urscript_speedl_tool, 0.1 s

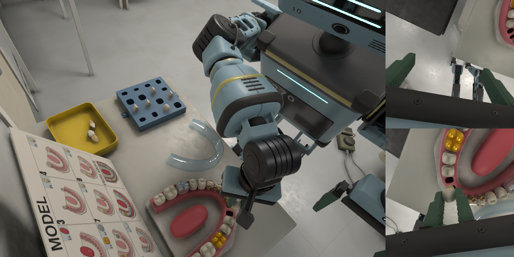R 167 526 195, 0 100 0, -99 0 16, 20. L 340 420 113, 0 100 0, -68 0 74, 110. Base. Camera 644, 9 79 61, 99 -12 0

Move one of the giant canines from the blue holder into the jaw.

speedl(in_tool([0.000, 0.000, 0.000, 0.00, 0.00, 0.00]), a=5) # right
rq_move(255) # right
speedl(in_tool([0.000, 0.000, 0.000, 0.00, 0.00, 0.00]), a=5) # left
rq_move(0) # left
set_base([0.000, 0.000, 0.00])
